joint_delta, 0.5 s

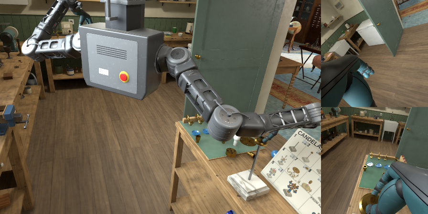R joints -56 45 72 85 108 -108 -65, 119 -638 297, -24 35 -91, 83 56 0, 9, tips 15 28 124, 15 62 125, 6 44 63, -10 42 56. L joints -35 69 84 123 90 -102 13, 325 501 572, 0 0 -100, -100 0 0, 96, tips 15 12 123, 21 -106 124, 4 -106 125, -13 -107 122. Torso joints 562. Base. Camera -868 -588 861, 81 37 -46, 44 -90 6

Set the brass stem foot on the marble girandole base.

R507498484493493509489491t502520494i504481493m500500500r500499500 B500500500
